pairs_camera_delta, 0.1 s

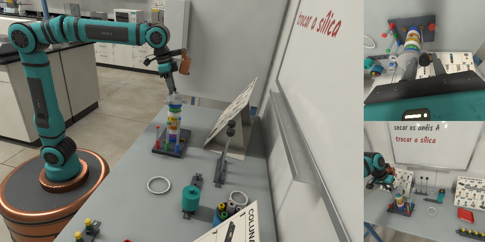R -42 -140 943, 23 87 45, 11 -48 87, 37. Camera 588, 7 -87 -49

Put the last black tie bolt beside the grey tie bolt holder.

position x=+0 y=-1 z=+0 grip=-18
